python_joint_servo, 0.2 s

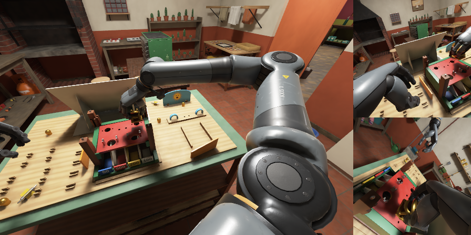R joints 84 87 -78 115 108 -46 -31, 585 -207 195, 23 -10 -97, 35 94 -1, 36, tips 17 20 124, 26 72 125, 6 73 125, -13 42 56. L joints 71 81 -58 113 102 -51 35, 590 145 247, -16 -39 -91, -93 37 0, 30, tips 16 -24 124, 26 -70 125, 6 -70 125, -13 -40 66. Torso joints 629. Base. Head -39 40. Camera 117 -55 554, 59 -49 -64, -64 -77 0
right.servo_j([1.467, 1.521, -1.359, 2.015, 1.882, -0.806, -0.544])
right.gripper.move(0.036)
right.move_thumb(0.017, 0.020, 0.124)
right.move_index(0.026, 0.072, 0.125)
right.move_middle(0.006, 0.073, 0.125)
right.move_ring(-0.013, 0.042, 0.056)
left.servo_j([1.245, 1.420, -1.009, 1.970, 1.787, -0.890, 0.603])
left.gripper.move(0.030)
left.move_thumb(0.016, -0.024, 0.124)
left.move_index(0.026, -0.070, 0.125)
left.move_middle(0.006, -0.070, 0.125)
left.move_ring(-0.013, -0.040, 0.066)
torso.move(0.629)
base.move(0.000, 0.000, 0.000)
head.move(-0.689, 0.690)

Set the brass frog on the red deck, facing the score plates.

right.servo_j([1.525, 1.366, -1.402, 1.940, 1.799, -0.787, -0.439])
right.gripper.move(0.021)
right.move_thumb(0.021, 0.058, 0.110)
right.move_index(0.024, 0.053, 0.119)
right.move_middle(0.006, 0.054, 0.118)
right.move_ring(-0.013, 0.042, 0.057)
left.servo_j([1.244, 1.422, -1.008, 1.972, 1.788, -0.889, 0.603])
left.move_thumb(0.016, -0.023, 0.124)
left.move_ring(-0.013, -0.041, 0.066)
